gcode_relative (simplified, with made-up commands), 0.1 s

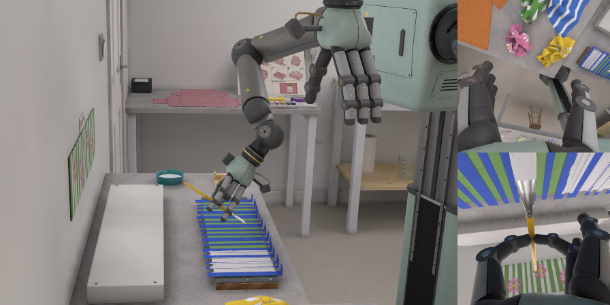R 473 -228 123, 61 -11 -78, 26 96 7, 2, tips 0 -13 129, 23 78 145, 0 7 130, -23 77 145. L 548 424 527, 0 0 -100, 0 -100 0, 126, tips 0 76 145, 23 -74 147, 0 -74 147, -23 -74 147. Base. Camera 1093 1246 720, -39 -88 -27, -92 40 3

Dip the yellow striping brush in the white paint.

T1 G91 G1 X-6.6 Y16.6 Z-5.4 A0.0 B0.0 C0.0 S0.0
T2 G91 G1 X0.0 Y0.6 Z-0.2
